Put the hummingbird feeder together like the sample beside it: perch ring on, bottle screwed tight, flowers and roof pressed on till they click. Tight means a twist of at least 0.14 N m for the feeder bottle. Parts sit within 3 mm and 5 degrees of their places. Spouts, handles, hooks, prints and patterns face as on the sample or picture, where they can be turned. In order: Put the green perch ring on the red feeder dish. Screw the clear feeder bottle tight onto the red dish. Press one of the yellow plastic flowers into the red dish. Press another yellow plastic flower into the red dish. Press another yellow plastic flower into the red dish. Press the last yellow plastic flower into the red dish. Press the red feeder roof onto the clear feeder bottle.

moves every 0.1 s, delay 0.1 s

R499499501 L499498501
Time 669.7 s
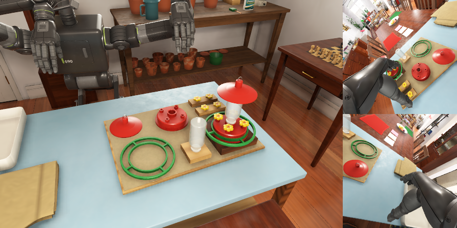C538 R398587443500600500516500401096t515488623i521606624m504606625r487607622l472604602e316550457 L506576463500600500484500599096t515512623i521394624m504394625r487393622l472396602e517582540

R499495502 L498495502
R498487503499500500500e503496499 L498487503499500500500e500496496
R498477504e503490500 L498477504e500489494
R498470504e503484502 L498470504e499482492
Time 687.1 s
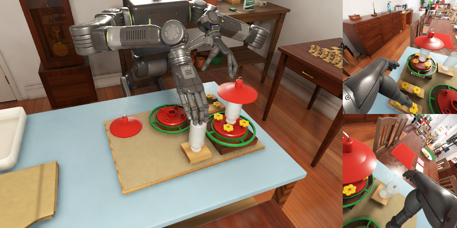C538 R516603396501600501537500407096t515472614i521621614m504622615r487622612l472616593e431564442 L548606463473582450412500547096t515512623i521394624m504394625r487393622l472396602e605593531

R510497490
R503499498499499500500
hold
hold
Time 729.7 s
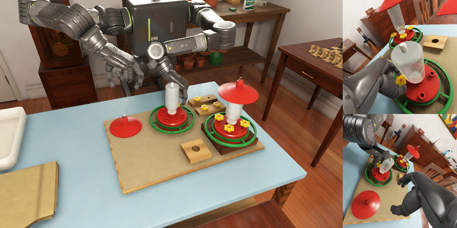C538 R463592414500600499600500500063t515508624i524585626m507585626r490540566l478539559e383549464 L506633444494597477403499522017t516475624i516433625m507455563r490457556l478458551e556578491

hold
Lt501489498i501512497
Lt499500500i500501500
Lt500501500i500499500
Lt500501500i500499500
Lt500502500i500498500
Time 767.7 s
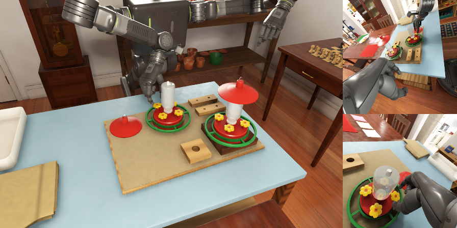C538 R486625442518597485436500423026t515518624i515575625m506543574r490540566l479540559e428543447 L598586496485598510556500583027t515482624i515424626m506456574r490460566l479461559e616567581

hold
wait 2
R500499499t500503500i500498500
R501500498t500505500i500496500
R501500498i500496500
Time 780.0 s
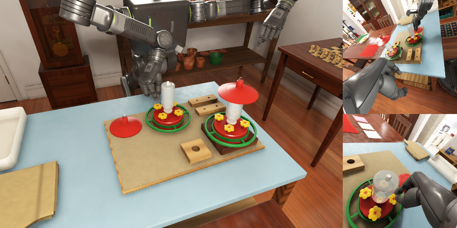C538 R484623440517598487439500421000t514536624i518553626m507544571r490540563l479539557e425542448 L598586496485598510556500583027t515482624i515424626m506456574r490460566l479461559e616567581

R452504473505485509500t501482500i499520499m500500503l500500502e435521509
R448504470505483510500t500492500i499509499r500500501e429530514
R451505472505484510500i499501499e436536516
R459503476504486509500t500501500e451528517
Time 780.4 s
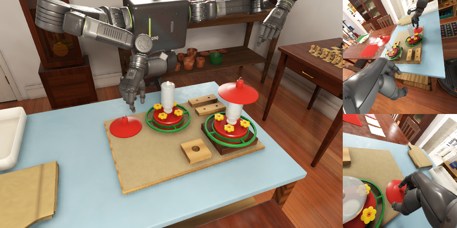C538 R466625430507600496455500411029t514516624i516578626m507543574r490540565l478539559e403549451 L598586496486598510556500583027t515482624i515424626m506456574r490460566l479461559e616567581

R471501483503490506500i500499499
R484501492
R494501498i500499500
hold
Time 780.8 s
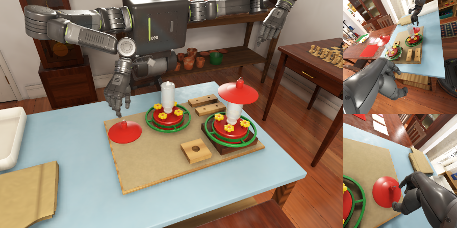C538 R456626424501600500466501406028t514517624i515576625m507543574r490540566l478539559e388557457 L598586496486598510556500583027t515482624i515424626m506456574r490460566l479461559e616567581

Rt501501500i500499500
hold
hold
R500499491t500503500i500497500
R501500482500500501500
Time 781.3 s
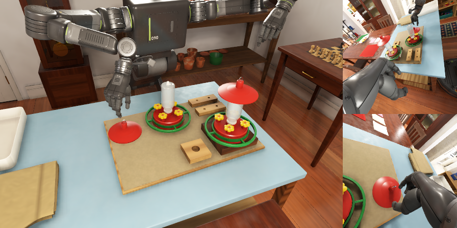C538 R456626424500600500466500406026t515518624i515575625m507543574r490540566l478539559e388557457 L598586496486598510556500583027t515482624i515424626m506456574r490460566l479461559e616567581

R501506479t501510499i501490499m500500498r500500498l501500499
R501514483t500499500i500499500m499500500r500500501l501500500
R500519491t500507499i500493499m500500499r499500500
R499519497t499498500i499503500m500500501r500500501l500500501e503515495
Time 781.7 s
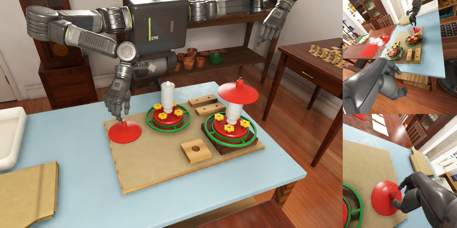C538 R456629417499600500466500406017t516524624i516569625m506543573r491540565l479539559e390557456 L598586496486598510556500583027t515482624i515424626m506456574r490460566l479461559e616567581

R499518500e501516497
R499516501t500496501
R500508500
R499504501
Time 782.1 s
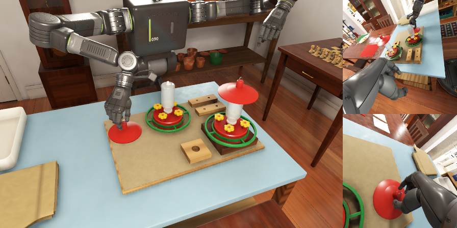C538 R456635416499600501466500406019t515523624i515571625m506543574r490540566l479539560e391562454 L598586496486598510556500583027t515482624i515424626m506456574r490460566l479461559e616568581

hold
hold
hold
Rt500507500i500496500
hold
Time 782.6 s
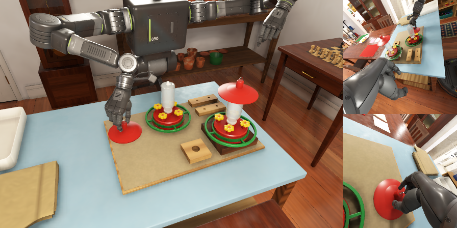C538 R456637416500600500466500406021t515521625i515571625m506543574r491540566l479539560e391563454 L598586496486598510556500583027t515482624i515424626m506456574r490460566l479461559e616568581

Rt500506500
Rt500505500i500496500
Rt500505500
Ri500496500
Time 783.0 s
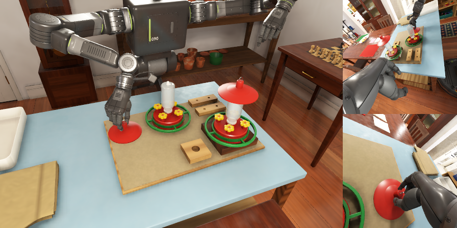C538 R456637416500600500466500406010t515530625i515566625m506543574r491540566l479539560e391563454 L598586496486598510556500583027t515482624i515424626m506456574r490460566l479461559e616568581

Ri500496500
Rt500504498i500497499
Rt500510497i501491498m500500498r500500498l500500498
Rt501517494i502485495m500500497r500500497
Ri502484495m500500497l501500497
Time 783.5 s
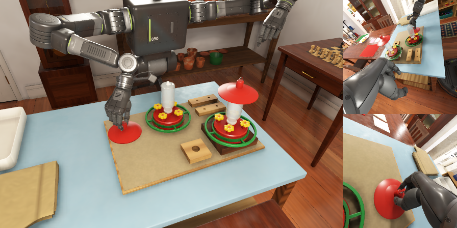C538 R456637416500600500466500406007t515532624i515565625m506543574r491540565l479539559e391563454 L598586496486598510556500583027t515482624i515424626m506456574r490460566l479461559e616568581

Rt502517495i503484495m500500497r499500497
Rm500500497r499500497l501501497
Rm500500497r500500497
Rm500500497r500500497l500500498
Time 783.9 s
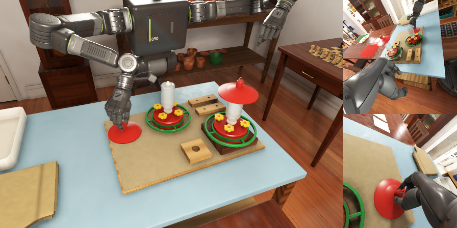C538 R456637416500600500466500406006t515533624i516564625m507544570r490540561l479539556e391563454 L598586496486598510556500583027t515482624i515424626m506456574r490460566l479461559e616568581

Rm500500497r500501497l500500498
hold
Rm500500497r500501498l500501498
R499493501
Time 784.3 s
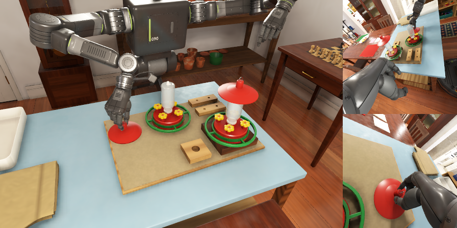C538 R456637416500600500466500406006t515533624i516564625m507544566r490541558l479540553e391563454 L598586496486598510556500583027t515482624i515424626m506456574r490460566l479461559e616568581

R499481501
R500466501m500501499r500501499l500501499
R501453502500501500500
R507445504
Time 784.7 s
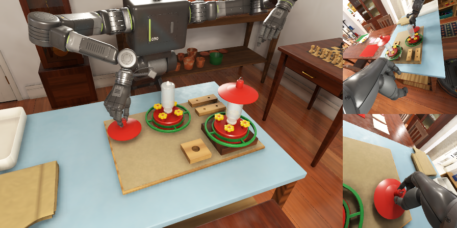C538 R456631417500600500466500406006t515533624i516564625m507544564r490542557l478541552e390561455 L598586496486598510556500583027t515482624i515424626m506456574r490460566l479461559e616568581

R515444509e510473501
R523446512500501500500
R527448514
R529450515500501500500
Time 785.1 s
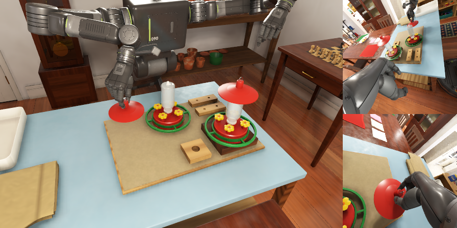C538 R460613418500600500465500406006t515533624i516564625m507545563r490542556l478542551e393552456 L598586496486598510556500583027t515482624i515424626m506456574r490460566l479461559e616567581

R530450516500501500500
R533456517
R539464520500501500500e541470498
R545479523500501500500e548467501
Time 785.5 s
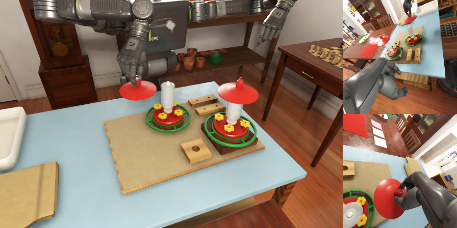C538 R473592425500600500463500407006t515533624i516564625m507545563r490542556l478542551e403542454 L598586496486598510556500583027t515482624i515424626m506456574r490460566l479461559e616567581

R549494525500502500500e553471501
R545504523e550482500
R536507519
R522506512
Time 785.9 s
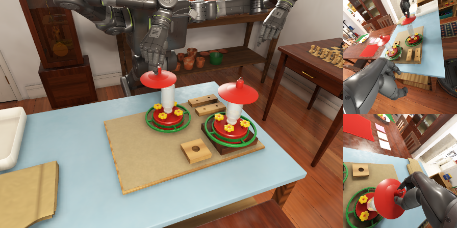C538 R491588433499600500461499408006t515533624i516564625m507545563r490542556l478542551e422531454 L598586496486598510556500583027t515482624i515424626m506456574r490460566l479461559e616567581

R509502506t503516495r499501499
R501500502
hold
hold
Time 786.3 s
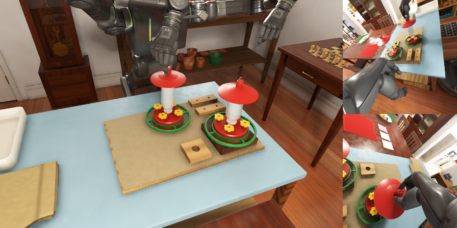C538 R497590436499600500461500408006t516533624i516564625m507545563r490543556l478542551e429531454 L598586496486598510556500583027t515482624i515424626m506456574r490460566l479461559e616567581

R499502500500501500500
R499506500
R498508501500501501500
R498508501
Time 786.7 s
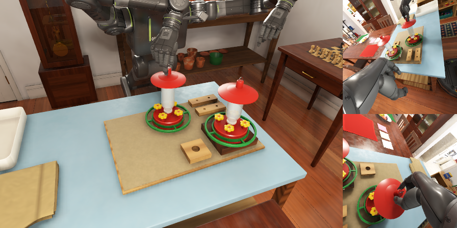C538 R497591436499600500461500408006t516533624i516564625m507545563r490543556l478542551e430531453 L598586496486598510556500583027t515482624i515424626m506456574r490460566l479461559e616567581

R498508501
R499509500
R499509500
R499509500
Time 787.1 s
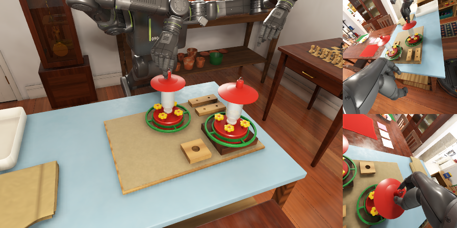C538 R497595436498600500460499408006t516533624i516564625m507545563r490543556l478542551e430533452 L598586496485598510556500583027t515482624i515424626m506456574r490460566l479461559e616567581

R499509501
R499511501
R498513500
R498514500t501516495
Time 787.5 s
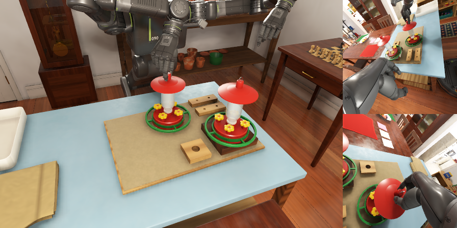C538 R497596436499600499460499408006t516533624i516564625m507545563r490543556l478542551e431534452 L598586497486598510556500583027t515482624i515424626m506456574r490460566l479461559e616567581

hold
hold
R499509500
R498505500
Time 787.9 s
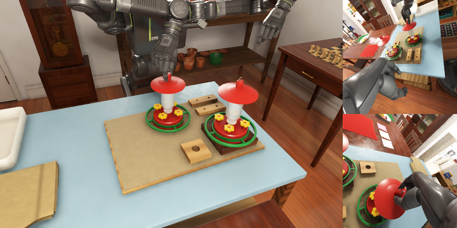C538 R497597436499600498460498408006t516533624i516564625m507545563r490543556l478542551e431534452 L598586497486598510556500583027t515482624i515424626m506456574r490460566l479461559e616567581

R499501500
R498497500
R499496500
R499496500
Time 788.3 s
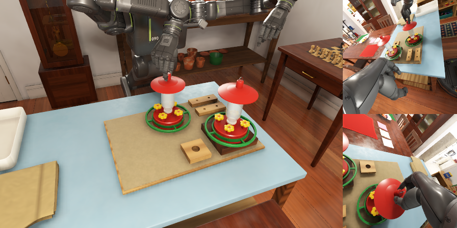C538 R497596436499600500460499408006t516533624i516564625m507545563r490543556l478542551e431534452 L598586496486598510556500583027t515482624i515424626m506456574r490460566l479461559e616568581

R499496501
hold
hold
hold
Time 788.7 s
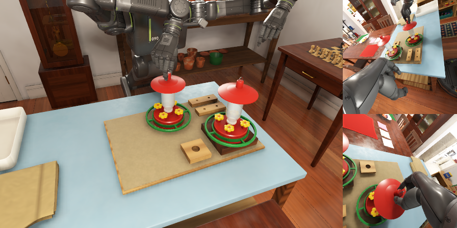C538 R497596436498600500460499408007t516533624i516564625m507545563r490543556l478542551e431533452 L598586496485598510556500583027t515482624i515424626m506456574r490460566l479461559e616568581

hold
hold
hold
hold
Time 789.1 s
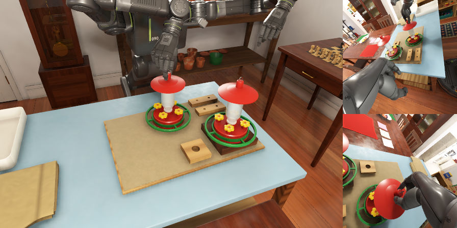C538 R497596436498600500460499408007t516533624i516564625m507545563r490543556l478542551e431533452 L598586496485598510556500583027t515482624i515424626m506456574r490460566l479461559e616567581

hold
hold
hold
hold
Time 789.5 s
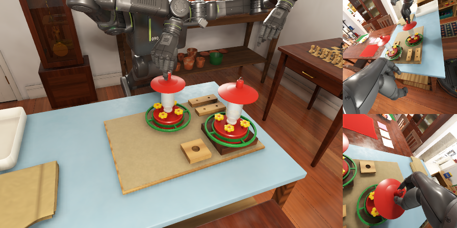C538 R497595436499600500460499408007t516533624i516564625m507545563r490543556l478542551e430533452 L598586496485598510556500583027t515482624i515424626m506456574r490460566l479461559e616567581

R499500500
R499502500
hold
hold
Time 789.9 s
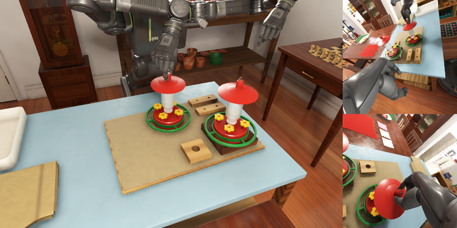C538 R497596436499600500460499408007t516533624i516564625m507545563r490543556l478542551e431533452 L598586496485598510556500583027t515482624i515424626m506456574r490460566l479461559e616567581

hold
Rt501509498i501492498
Rt499500500i500499500
Rt500499500i500501500
R498500501t500499500i500502500
Rt500498500i500502500
Rt500497500i500502500
Rt500490500i500508500m500499504r500499504l500499503
Rt500485500i500513500m500500506
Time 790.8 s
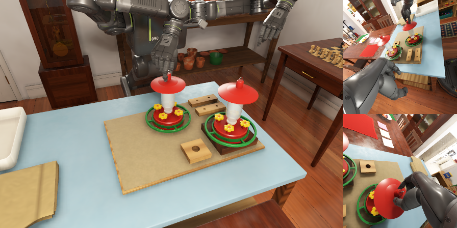C538 R497596436498600500460499408012t515530625i516567625m507545563r490543556l478542551e431534452 L598586496485598510556500583027t515482624i515424626m506456574r490460566l479461559e616567581

Rt500482500i500517500m500500506r500498507l501498506
R499499500t500487500m500500506l501499503
Ri499505500m500499505r500501503l500500503
Rr500500502l500500502
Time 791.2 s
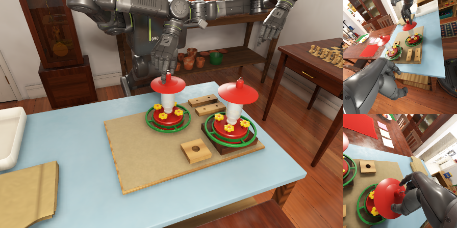C538 R497596436499600500460499408040t515510625i516586626m507544572r490541563l478540557e431534452 L598586496485598510556500583027t515482624i515424626m506456574r490460566l479461559e616567581

Rr500500502
hold
R498498501r500499501l501500501
R498496501r500499501
R499490501
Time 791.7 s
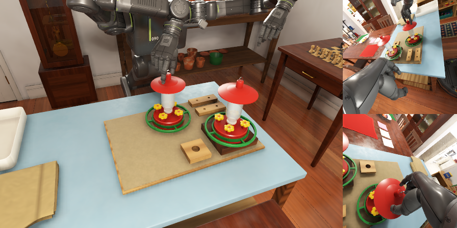C538 R497596436498600500460499408041t515508625i515586626m507543574r490540565l479540559e431534452 L598586496485598510556500583027t515482624i515424626m506456574r490460566l479461559e616567581

R499482500
R494474500e493483511
R485467499e485476517
R472467497e471479517
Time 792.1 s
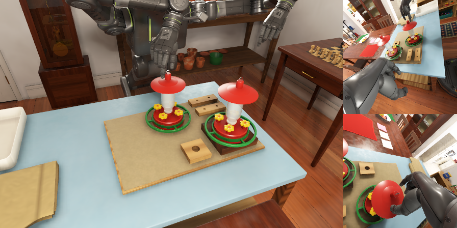C538 R496589436498600500460499408041t515508625i515586626m507543574r490540566l479540559e430531453 L598586496485598510556500583027t515482624i515424626m506456574r490460566l479461559e616568581

R458474496e458493512
R449483494e450503510
R446487493e448509510
R452488494e454509511
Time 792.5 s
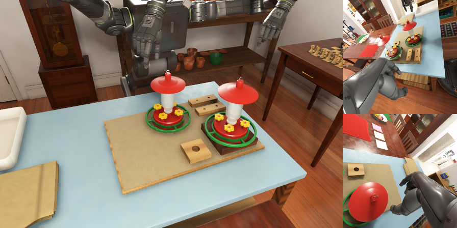C538 R484581435499600500460499408041t515508625i515586626m507543574r490540566l479540559e415527459 L598586496485598510556500583027t515482624i515424626m506456574r490460566l479461559e616568581

R462490497
R475493499
hold
hold
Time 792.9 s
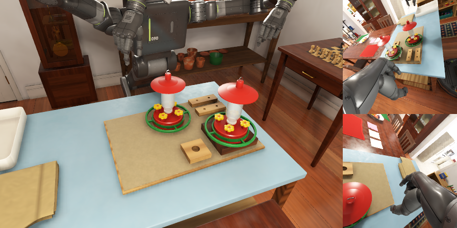C538 R468577433499600500460500408041t515508625i515586626m507543574r490540566l479540559e400530463 L598586496486598510556500583027t515482624i515424626m506456574r490460566l479461559e616568581

hold
hold
hold
hold
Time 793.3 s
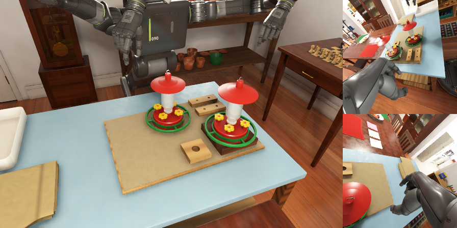C538 R468577433499600500460499408041t515508625i515586626m507543574r490540566l479540559e400530463 L598586496485598510556500583027t515482624i515424626m506456574r490460566l479461559e616568581

hold
hold
hold
hold
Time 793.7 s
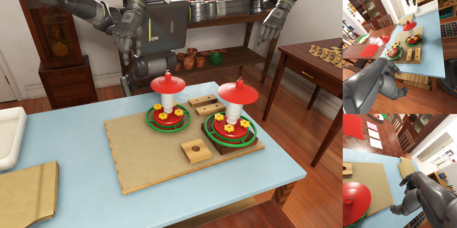C538 R468577433499600500460499408041t515508625i515586626m507543574r490540566l479540559e400530463 L598586496486598510556500583027t515482624i515424626m506456574r490460566l479461559e616568581

hold
hold
hold
hold
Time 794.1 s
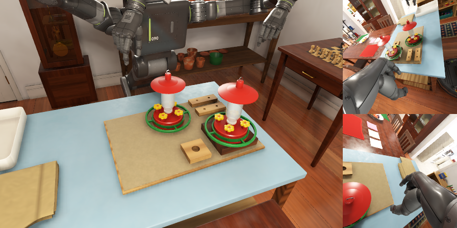C538 R468577433499600500460499408041t515508625i515586626m507543574r490540566l479540559e400530463 L598586496486598510556500583027t515482624i515424626m506456574r490460566l479461559e616568581

done
